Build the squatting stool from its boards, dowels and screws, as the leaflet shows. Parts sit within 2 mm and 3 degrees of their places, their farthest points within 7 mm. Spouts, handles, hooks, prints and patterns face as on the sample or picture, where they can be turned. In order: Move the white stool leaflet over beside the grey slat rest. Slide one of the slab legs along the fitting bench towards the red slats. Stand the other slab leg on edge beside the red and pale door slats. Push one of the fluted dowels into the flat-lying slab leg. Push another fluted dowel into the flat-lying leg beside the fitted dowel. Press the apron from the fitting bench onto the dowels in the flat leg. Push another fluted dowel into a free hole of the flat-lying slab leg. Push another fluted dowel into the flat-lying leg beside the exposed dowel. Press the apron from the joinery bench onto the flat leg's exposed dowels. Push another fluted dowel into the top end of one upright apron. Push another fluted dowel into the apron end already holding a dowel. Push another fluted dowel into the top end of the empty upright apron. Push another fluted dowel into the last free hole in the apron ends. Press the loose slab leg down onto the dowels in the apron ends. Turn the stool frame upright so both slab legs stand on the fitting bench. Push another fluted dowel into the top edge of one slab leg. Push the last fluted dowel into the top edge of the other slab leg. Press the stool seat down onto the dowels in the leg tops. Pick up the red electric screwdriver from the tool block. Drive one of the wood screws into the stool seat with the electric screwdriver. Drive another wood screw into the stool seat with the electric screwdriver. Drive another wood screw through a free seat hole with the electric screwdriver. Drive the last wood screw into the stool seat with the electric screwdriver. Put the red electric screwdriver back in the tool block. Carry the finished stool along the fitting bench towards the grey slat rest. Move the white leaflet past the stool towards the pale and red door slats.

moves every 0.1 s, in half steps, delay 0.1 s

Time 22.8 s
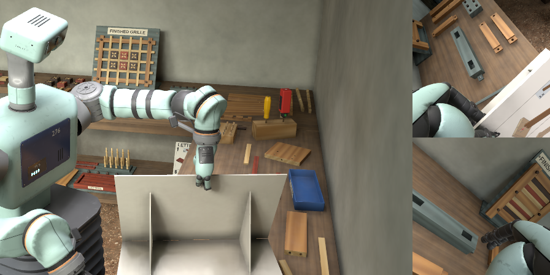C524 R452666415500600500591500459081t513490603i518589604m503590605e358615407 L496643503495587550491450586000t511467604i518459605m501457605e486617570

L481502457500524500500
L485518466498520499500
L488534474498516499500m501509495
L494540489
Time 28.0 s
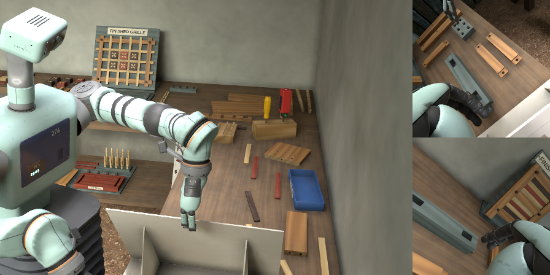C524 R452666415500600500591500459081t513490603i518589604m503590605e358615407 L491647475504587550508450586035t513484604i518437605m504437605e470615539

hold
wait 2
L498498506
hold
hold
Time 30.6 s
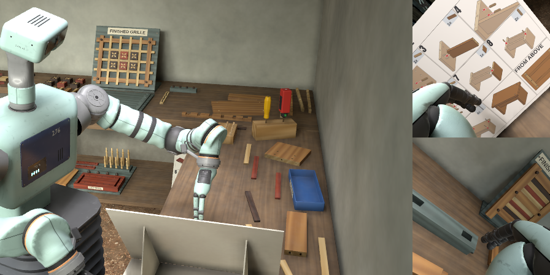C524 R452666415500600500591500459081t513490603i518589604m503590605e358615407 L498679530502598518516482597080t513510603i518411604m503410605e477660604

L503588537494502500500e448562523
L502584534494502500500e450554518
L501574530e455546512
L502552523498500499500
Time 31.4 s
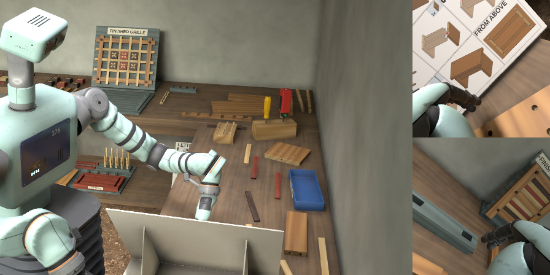C524 R452666415500600500591500459081t513490603i518589604m503590605e358615407 L499706540502599513517487598080t513510603i518411604m503410605e461679611

hold
hold
hold
L501496498
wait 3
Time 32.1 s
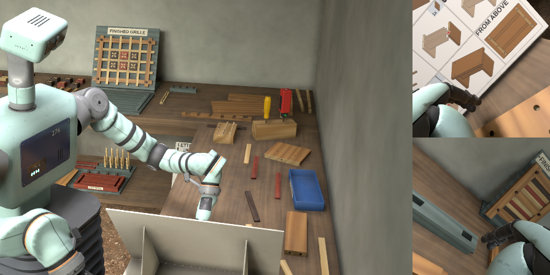C524 R452666415500600500591500459081t513490603i518589604m503590605e358615407 L499705540502599513517487598080t513510603i518411604m503410605e461679611

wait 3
L499510502
L499524504
L499536504498500499500
L499542504
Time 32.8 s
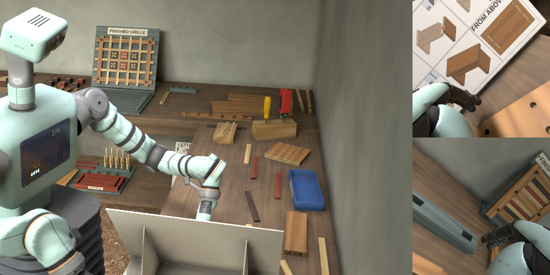C524 R452666415500600500591500459081t513490603i518589604m503590605e358615407 L499709540502599513517487598080t513510603i518411604m503410605e460680611

L501536508
L504522517
L504510535
L501502554500498500500e484502531
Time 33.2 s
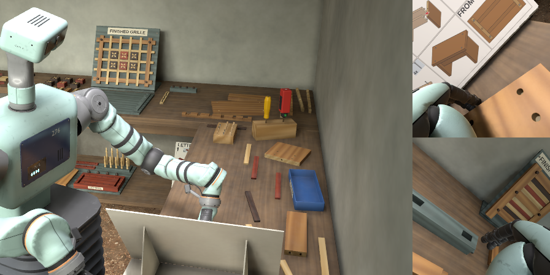C524 R452666415500600500591500459081t513490603i518589604m503590605e358615407 L500717543502599512517487598080t513511603i518411604m503410605e456683611

L501502572500496500500e476500543
L501500584500496500500m500502500e475494553
L502500586500496500500m500503501e475492553
L502502586500494500500i500502501m500504501e474490551
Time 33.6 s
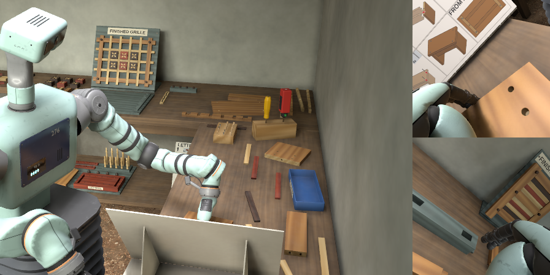C524 R451666415500600500591500459081t513490603i518589604m503590605e358615407 L500717558502599512515487598080t512511603i518410604m503408605e452682620

L502500586500494500500e474488549
L503500588500496500500t502498501e473488546
L502502586500496500500m500504501e474486541
L500502588502496501500t502497501i499503501e474486539
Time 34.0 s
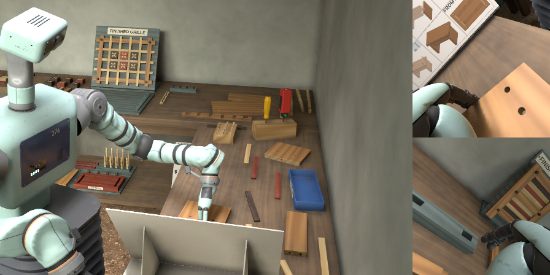C524 R451666415500600500591500459081t513490603i518589604m503590605e358615407 L501717576502599512511488599080t512512603i518410604m503409605e446680631

L500502588502496501500
L502502586500494500500t501497501
L502502586i500503501m500504500
L500502588500496500500t500496501
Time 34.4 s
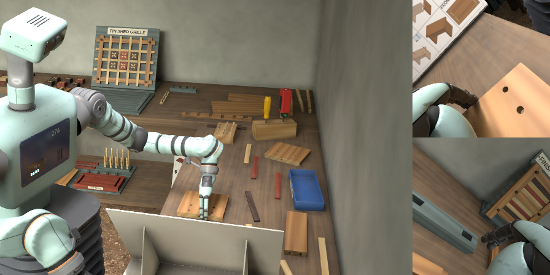C524 R451666415500600500591500459081t513490603i518589604m503590605e358615407 L501717594501599513507487599080t513512603i517410604m503410605e440676640

L500502588499494502500e480488523
L500502588e483488520
L500502585500496500500t501495502i501503501e486486519
L500502585500494500500e488486516
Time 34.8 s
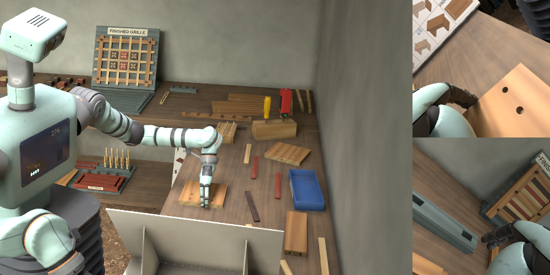C524 R451666415500600500591500459081t513490603i518589604m503590605e358615407 L501717613501599512504488599080t513512603i517411604m503410605e435673646

L500502585e493486515
L501502578500496500500t500494502e495488512
L500502561
L500502540500498500500
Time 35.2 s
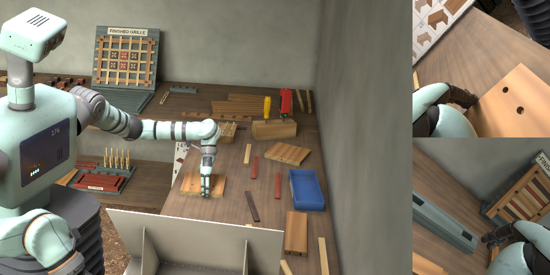C524 R451666415500600500591500459081t513490603i518589604m503590605e358615407 L502717629500599513501487599080t513512603i518411604m503410605e433669649

L499502520t500494501m500503501
L498502509
hold
Lt500494502m500504501
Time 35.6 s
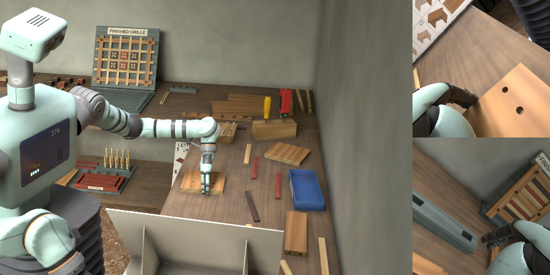C524 R452666415500600500591500459081t513490603i518589604m503590605e358615407 L502717633501599513500487599080t513511603i518411604m503410605e433668650

hold
Lt500494501i500502500
R502494504 L499498502
R505486510 L497488500499500502500t501494501i499502500m500504501
R510472519 L497468497t501495501
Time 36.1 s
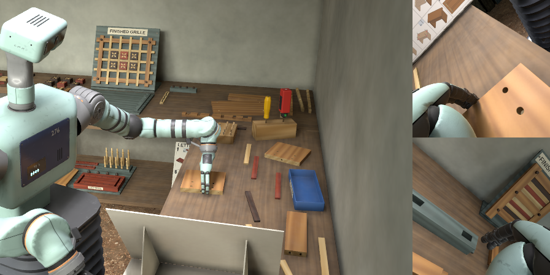C524 R452666415500600500591500459081t513490603i518589604m503590605e358615407 L502717633501599513500487599080t513509603i518412604m503410605e433668650

R516452533 L497440492t500500501i500500501
R526438544 L494422489t500504499i500498500m500501500
R532430552 L495416493t500505499m500498499
R533424553 L497426497t500504499m500497499e508460518
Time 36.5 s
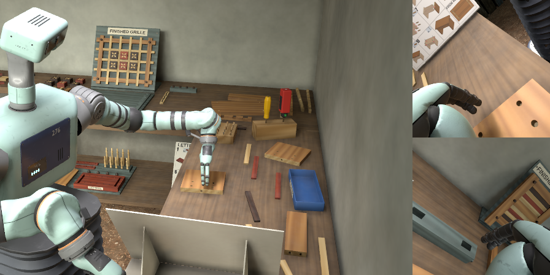C524 R456657422500600500591500459081t513490603i518589604m503590605e364614407 L501705631500599513500487599080t513507604i518411604m503414606e432661655

R534422556 L498448499e508474509
R532424554 L499468502m500498500
R530430550
R525442541
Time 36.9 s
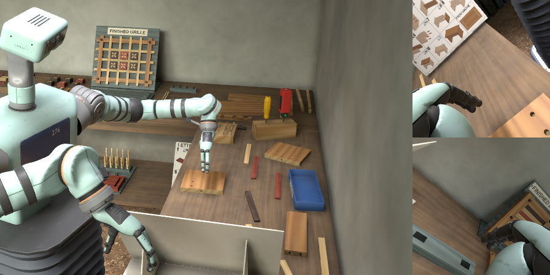C524 R464640434500600500591500459081t513490603i518589604m503590605e378610408 L501694631500599513500487599080t513511603i517413605m503411605e433655658

R516460527 L498496499
R507476514 L497496497
R499488504
hold
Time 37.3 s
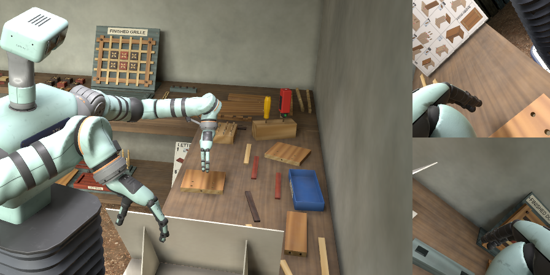C524 R468631441500600500591500459081t513490603i518589604m503590605e386606411 L501693631500599513500487599080t513511603i517413605m503410605e433654658

hold
hold
R498498499
hold
B500503501
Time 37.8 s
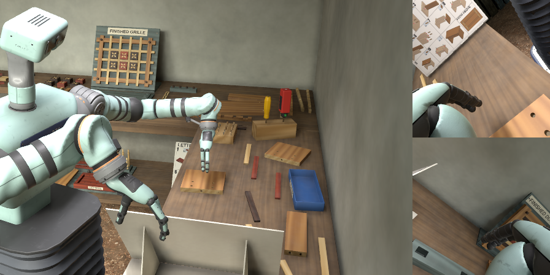C524 R468631441500600500591500459081t513490603i518589604m503590605e386606411 L501693631500599513500487599080t513511603i517413605m503410605e433654658

B501509502
B501516503
B501523505
B502530507
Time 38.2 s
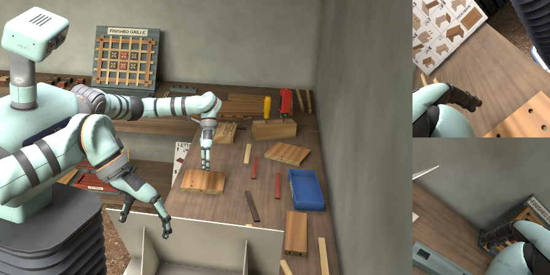C524 R470631444500600500591500459081t513490603i518589604m503590605e388606415 L502693634500599513500487599080t513511603i517413605m503410605e434654662

B503536509
B503542510
B503548511
B503553512
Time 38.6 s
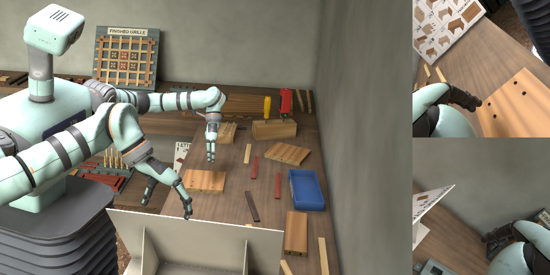C524 R481631461500600500592500462081t513490603i518589604m503590605e399606429 L507693652499599513497487599080t513511603i517413605m503410605e438654677

B503557514
B504562514
B505567515
B504567516
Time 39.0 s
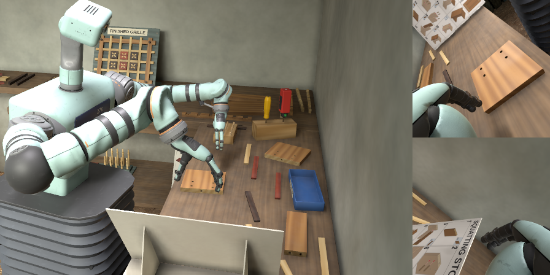C524 R497631489499600499594500466081t513490603i518589604m503590605e414606452 L516694681498599512493488599080t513511603i517413605m503410605e443654703

B503567517
R507502501 B503569517
B505572519
B506570516
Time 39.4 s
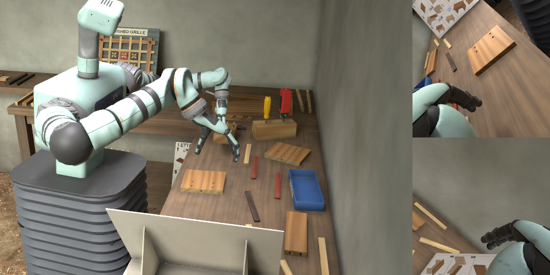C524 R509630523501600500596499470081t513490603i518589604m503590605e433606482 L518692715499599512488488598080t513511603i517413605m503410605e450654733

B505568515
B503566515
B503563515
B503560514
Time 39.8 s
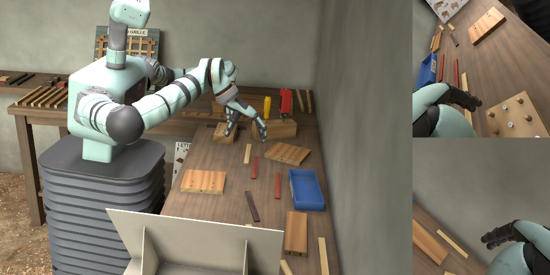C524 R529632556499600500597501475081t513490603i518589604m503590605e451606513 L528694749497599512483487598080t513511603i517413605m503410605e454654764

B502556513
B503552512
B503547511
B503541510
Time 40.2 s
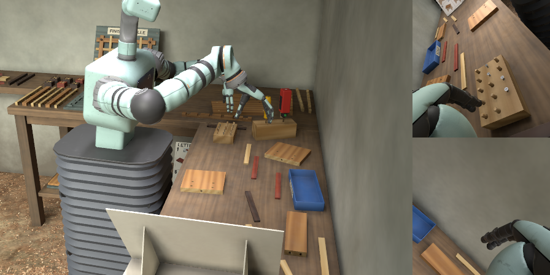C524 R538631586500600500598500479081t513490603i518589604m503590605e464606539 L529694779497599512479488597080t513511603i517413605m503410605e457654790

B502535509
B502529507
B502522505
B501515503
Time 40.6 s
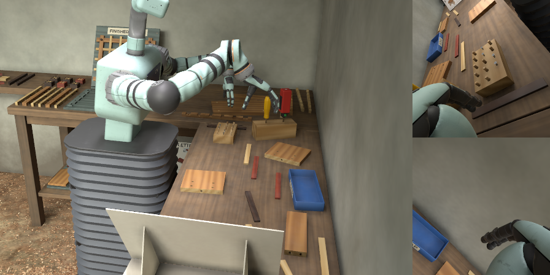C524 R544631605500600499598500482081t513490603i518589604m503590605e471606556 L530694797497599512476488596080t513511603i517413605m503410605e457654807

B500508502
hold
hold
hold
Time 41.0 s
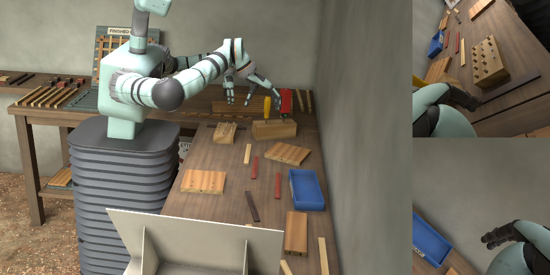C524 R546631610500600500598500483081t513490603i518589604m503590605e473606560 L531694802497599512476488596080t513511603i517413605m503410605e458654811

hold
hold
hold
hold
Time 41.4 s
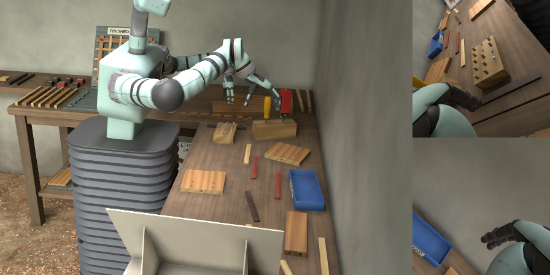C524 R546631610500600500598500483081t513490603i518589604m503590605e473606560 L531693802497599512476487596080t513511603i517413605m503410605e458654811

hold
R502506504 L498494485500498500500
R507518517503500500500 L499496467500496500500
R515534532507502501500 L502496443500492500500
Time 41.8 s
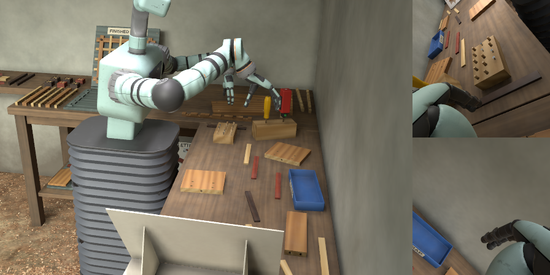C524 R546632610500600500598500483081t513490603i518589604m503590605e474606561 L530693801497599512475487596080t513511603i517413605m503410605e458654811

R523550544510502501500 L503494420499488502500
R529560552510502501500 L503494402499486502500
R531566559511502499500 L504492395497484500500e514518491
R531568562511502499500 L505492393496482502500e522520487
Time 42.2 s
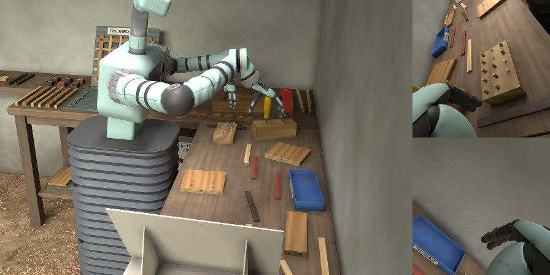C524 R552643620499600506598502481081t513490603i518589604m503590605e481612565 L532693784495599512467487594080t513511603i517413605m503410605e458656810

R531568562511502499500 L510494392496482502500e533516486
R531568562511502499500 L518494394496480502500e546516484
R530570560513502501500 L524494396496476502500e557518478
R532568560514502499500 L533494399496472502500e565518471
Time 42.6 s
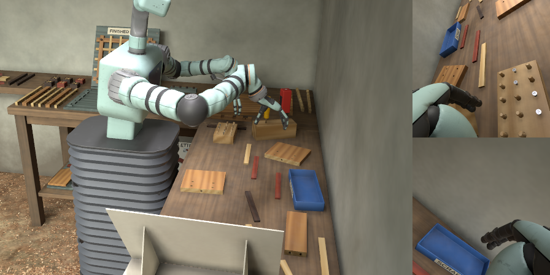C524 R559659634498599514598504480081t513490603i518589604m503590605e491623573 L534692761491599510454487588080t513511603i517413605m503410605e465659808

R532568560513502498500 L541496401496470502500e574520464
R532570560511502499500 L550498406496468502500e579522455
R532568560513502501500 L558496410496466502500e580524445
R531568562511502499500 L562498416496464502500e578522438
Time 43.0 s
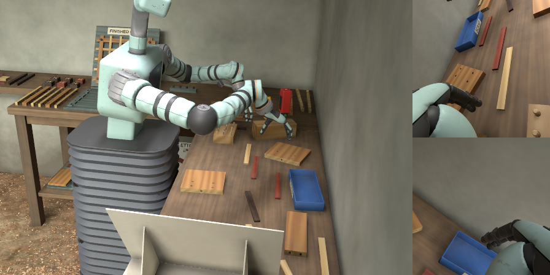C524 R567675649498597523598507479081t513490603i518589604m503590605e498634584 L544692739487599505436488576080t513511603i517413605m503410605e481663800

R531568562511504499500 L566500422496462502500e573520431
R531568559513504498500 L567498423496462502500e570516426
R531566559513502498500 L569498424497462503500e567512420
R528564556511502499500 L570502431497462503500
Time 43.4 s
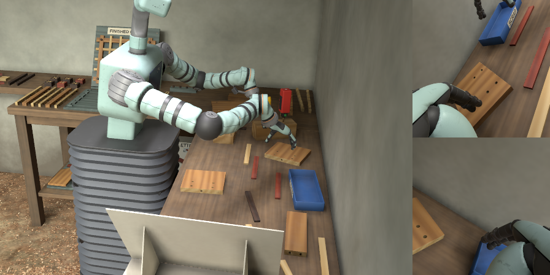C524 R574690663498595532597510478081t513490603i518589604m503590605e502645598 L559693722484599499418487556080t513511603i517413605m503410605e497667786

R526554549510502498500 L574504440496462502500
R518538534507502498500 L579508452497462500500
R510522519504502498500 L584512470499462502500
R503508508 L590518491497462503500
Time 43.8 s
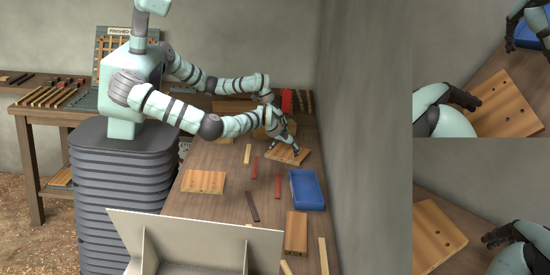C524 R580703674498592538597512477081t513490603i518589604m503590605e504651611 L576694709482598492406485530080t513511603i517413605m503410605e509667769

L593524509497466500500
L588526524497470500500
L576524532499474502500
L554518526500482500500
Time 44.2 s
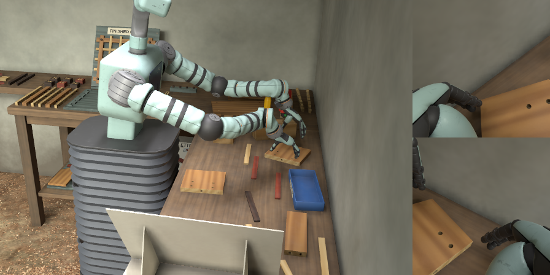C524 R581704675498592539597511477081t513490603i518589604m503590605e504652613 L596700710482597485402483506080t513511603i517413605m503410605e517662756

L532510518501488498500
L513502509
hold
hold
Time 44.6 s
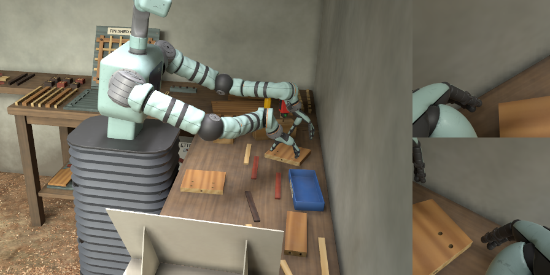C524 R581704675499592539597511477081t513490603i518589604m503590605e504652613 L605703714483597483402482496080t513511603i517413605m503410605e521658751

hold
hold
L496496499
R495496496
L496496499
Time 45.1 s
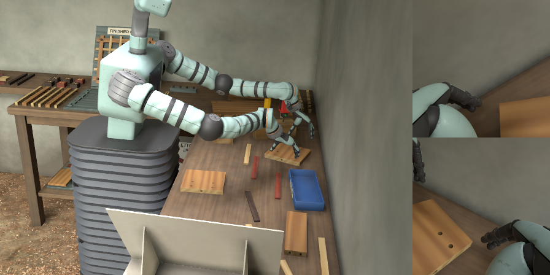C524 R581704675499592539597511477081t513490603i518589604m503590605e504652613 L605703714483597483402482496080t513511603i517413605m503410605e521658751

hold
hold
R499510502 L494510498
R500526506 L495526496
R502540510 L494540495
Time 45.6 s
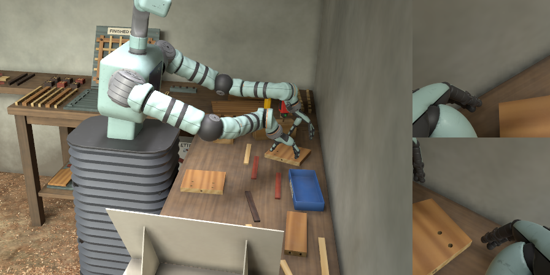C524 R581706675499592539597511477081t513490603i518589604m503590605e503652613 L605704714483597483402482496080t513511603i517413605m503410605e521659751

R504548511502500501500 L492548493498500499500
R504538511 L491538489
R505522512 L488522487
R505508515 L486508483
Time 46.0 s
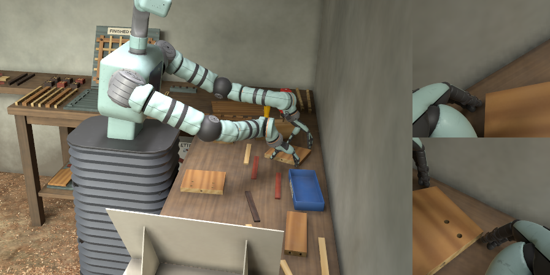C524 R582715678497592540597513477081t513490603i518589604m503590605e503656621 L604714712483597483402482496080t513511603i517413605m503410605e519662748

R502502515 L488498484
R501502511500498500500 L492498488500500500500i502499500
hold
Ri504501500 Li504503502
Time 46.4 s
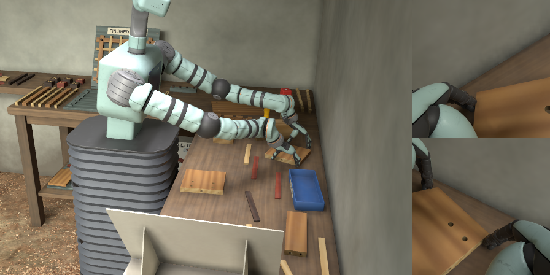C524 R584716680499592539597511476081t513490603i513588604m503590605e503655626 L602716710484597483402483495080t513511603i514408603m503410605e519663748

Ri506501500
Ri507502500 Li505505503
R495496506i508502500 L497490495i505506503
R493484508i507502500 L493478496i506507503
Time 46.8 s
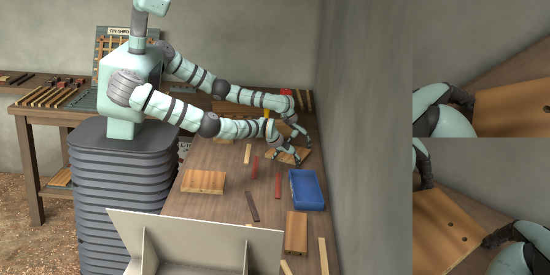C524 R584716680500592539597510476081t513490603i514588604m503590605e503655626 L602716710484597483402483495080t513511603i514407602m503410605e519663747

R491464511 L489462498i506508503
R481442513i508502500 L482442500i507508503
R471430518e509476471 L472430505i507509504
R463424524i509501500 L461424511i507510504
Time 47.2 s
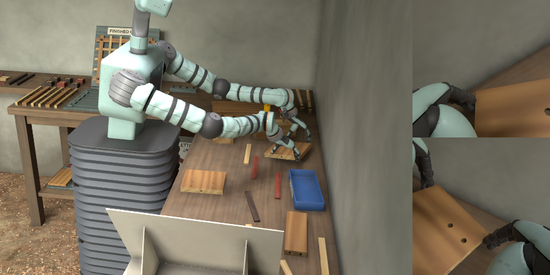C524 R582709681499592539596512476081t513490603i514589604m503590605e504654622 L600707711484597483402483494080t513510603i515407603m503410605e518663752

R457422528 L454424516i507511504
R453426533i510501500 L450430520i507512504
R446434538i510501500 L445436524i508512504
R438444541i511500500 L437444527i508512504
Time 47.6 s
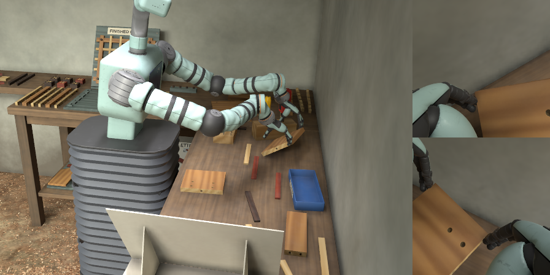C524 R573693686499592539596512475081t513490603i514590604m503590605e505649616 L591692717485597483402484494080t513510603i516409603m503410605e515664762

R433454543 L430454529i508512504
R434464546i512499500e505488507 L428466530i507513504
R436474543 L434476527i507513504
R446484538i513501500 L445486521i507513504
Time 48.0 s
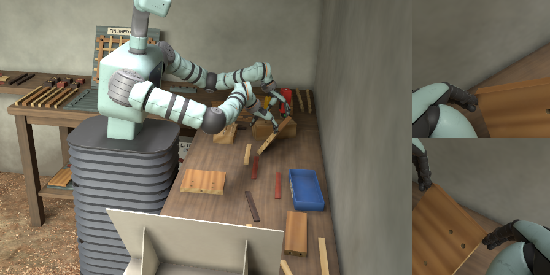C524 R560685695499592539596511475081t513490603i515588604m503590605e506647615 L577684725485597483402484493080t513510603i517409604m503410605e508664775

R457490531 L454492513i507513504
R469492523i513501500 L465494507i508514504
R478494516i514500500 L474496499
R488496511 L484496494i508515504
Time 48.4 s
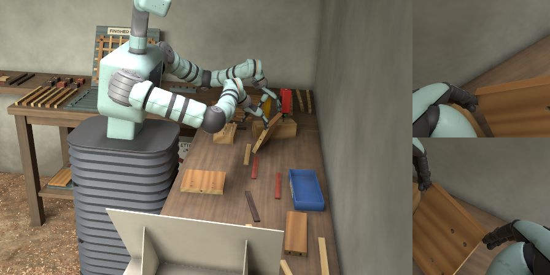C524 R552684699499592539596512475081t513490603i516590604m503590605e506647617 L570683730485597483402484493080t513511603i517409603m503410605e502664783

Ri514499500
Li508516505
Ri514498500 Li508517505
R495496506 L494498489
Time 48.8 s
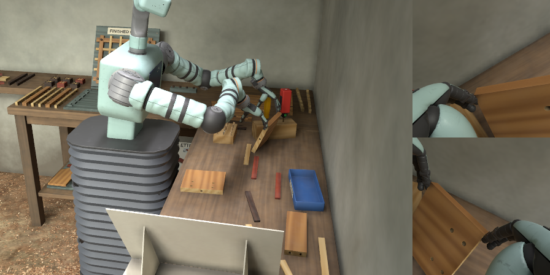C524 R551684700499592539596512475081t513490603i517590604m503590605e506647617 L569683731485597483402483493080t513511603i517408603m503410605e502664784

R490496499 L497498497i508518505
R487496491i514499499 L502496504i508517504
R483496486i511499499 L505496510
R485496484i508499499 L505496512i505511502
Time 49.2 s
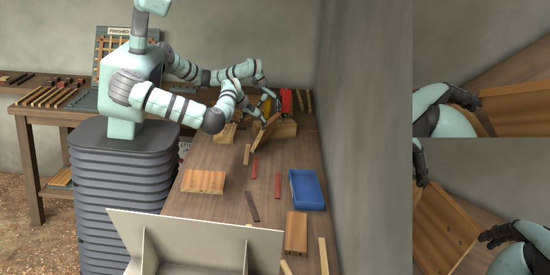C524 R550684698499592539596512476081t513490603i524585605m503590605e506647615 L571683732484597483402483494080t513511603i521417606m503410605e502663784

R491496489i505499500 L502496507i503505501
Ri500498501 Li500499500
R497496497i497496502 Li499496499
Ri494499501 Li498494499
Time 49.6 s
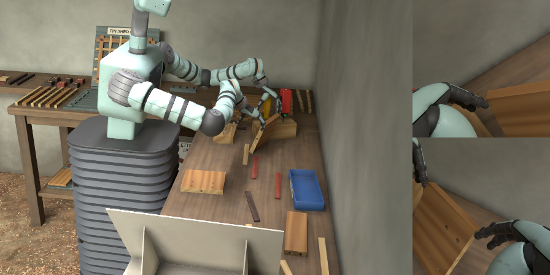C524 R548684696498592539597512477081t513490603i529584605m503590605e505648613 L571683734484597483402483496080t513510603i525423608m503410605e501663785

Ri492504500 Li495490498
Ri492506499 Li494491498
Ri494505499 Li495494498
hold
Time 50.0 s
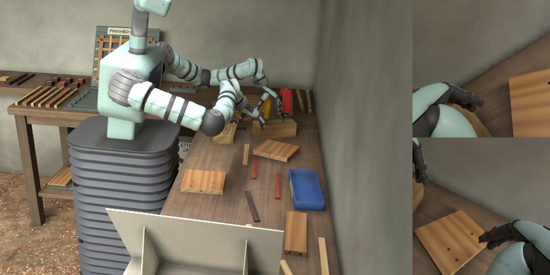C524 R548684696498592539597512478081t513489603i520588605m503590605e505648612 L571683734484597483402483496080t513510603i519413605m503410605e501663785

hold
R504504493500502500500 L505502494502500501500
R513512488499504502500 L516510488503502503500
R528526480499506504500 L533524478506504505500
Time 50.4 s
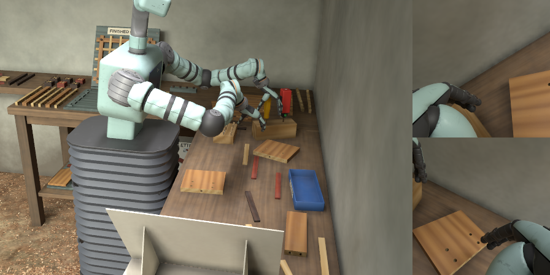C524 R549685695498592539596512477081t513489603i518588604m503590605e505648612 L572684733483597483402482496080t513510603i518411604m503410605e502663784

R542538473498508506500 L548536470508504509500
R553548467496510507500 L558546463509506511500
R557554465498512509500 L562550459509508511500
R554550465498512506500 L558546461509506511500
